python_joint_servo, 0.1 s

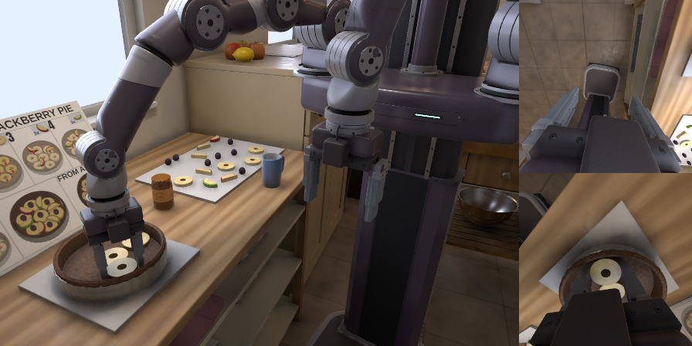R joints 17 77 10 56 0 37 -86, 547 -335 56, 0 0 -100, 94 -35 0, 55. L joints -33 23 31 104 0 21 33, 351 2 213, 0 0 -100, 0 -100 0, 94. Torso joints 842. Base. Camera 849 201 502, -74 -53 -42, -59 81 0
right.servo_j([0.289, 1.338, 0.180, 0.971, -0.007, 0.652, -1.496])
right.gripper.move(0.055)
left.servo_j([-0.573, 0.404, 0.540, 1.822, 0.000, 0.373, 0.573])
left.gripper.move(0.094)
torso.move(0.842)
base.move(0.000, 0.000, 0.000)

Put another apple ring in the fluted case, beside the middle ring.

right.servo_j([0.290, 1.365, 0.179, 0.951, -0.007, 0.641, -1.497])
right.gripper.move(0.050)
left.servo_j([-0.573, 0.403, 0.541, 1.824, 0.000, 0.373, 0.573])
